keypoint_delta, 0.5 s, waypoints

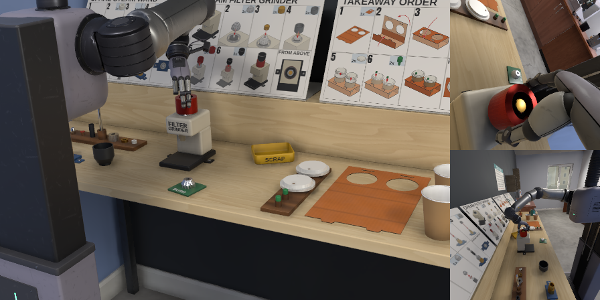R -128 430 1562, 0 100 1, 8 1 -100, 69, tips 13 -2 105, 19 80 105, 6 81 105, -9 34 55. Base. Camera 603, -2 35 94, 100 5 0

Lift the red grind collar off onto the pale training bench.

R500500501597500440406499554t500500500i500501500r500500500 B500500500
